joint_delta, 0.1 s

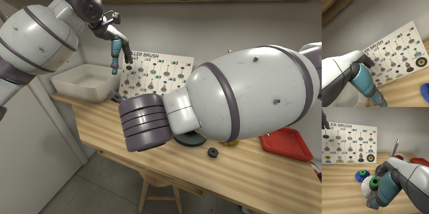R joints 139 17 -101 133 -125 96 -25, 572 129 896, 22 36 -91, 87 -50 1, 57, tips 21 5 153, 22 111 155, 9 55 79. L joints 106 55 -41 105 62 -95 35, 791 340 1039, 0 0 -100, -100 0 0, 119, tips 22 14 152, 30 -130 154, 6 -130 154. Torso joints 285. Camera 260 22 1248, 77 20 -60, 25 -97 0

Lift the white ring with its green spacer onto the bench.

R464486456495443495526485t501522499i501479500m500500500 L501500501500501499500500 T499
